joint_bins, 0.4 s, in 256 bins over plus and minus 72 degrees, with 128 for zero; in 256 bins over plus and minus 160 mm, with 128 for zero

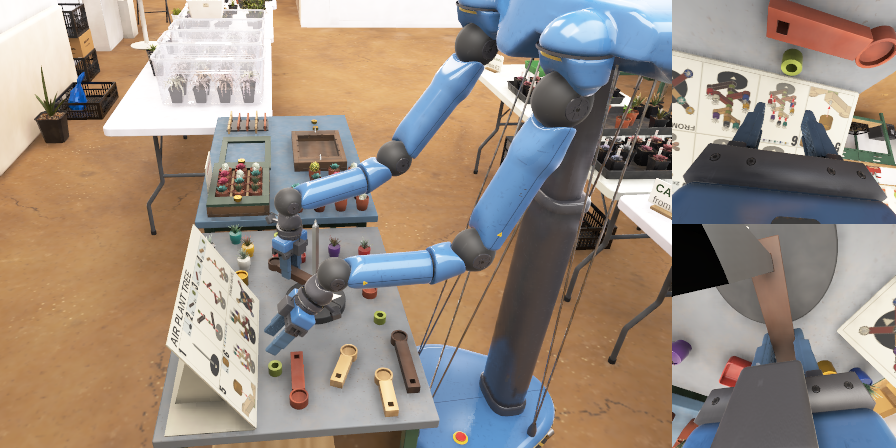R joints -16 32 52 0 -85 -117, 595 -67 71, -1 1 -100, 74 68 0, 29. L joints 2 14 77 2 -53 -3, 664 231 106, 63 0 -78, 0 100 0, 52. Torso joints 747. Base. Camera 687 1136 989, -15 -83 -53, -99 16 2

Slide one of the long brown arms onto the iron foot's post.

128 127 130 128 126 128 45 128 128 129 128 127 128 140 100 128 128 128
